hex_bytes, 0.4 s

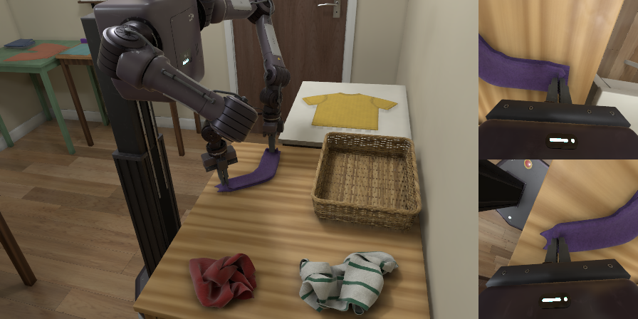R -112 792 1090, 8 100 3, 95 -8 31, 3. L 68 792 1284, -2 100 -8, 25 8 97, 3. Base. Camera 820, -4 54 84, 100 8 0

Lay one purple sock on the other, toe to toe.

7F17F8805800800800F237FA7EE7FE800800800F4A800800800
